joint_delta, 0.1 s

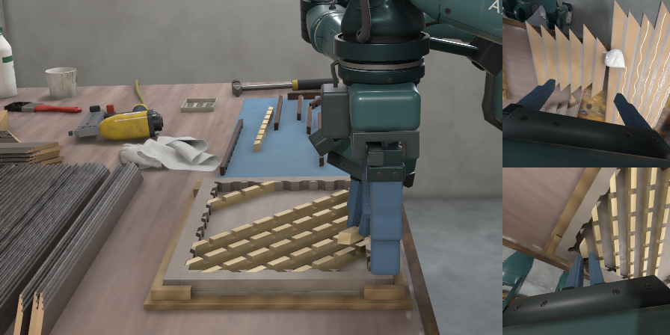R joints 91 15 -98 121 -98 92 60, 319 -24 93, 14 -13 -98, 71 -68 19, 11. L joints 1 97 22 114 106 -108 27, 328 420 266, 0 -1 -100, 1 100 -1, 110. Torso joints 361. Base. Camera 377 1043 516, 8 -95 -30, -100 -7 -4

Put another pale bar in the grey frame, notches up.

R487488488485483490511489 L500498499501499500500500 B500500500
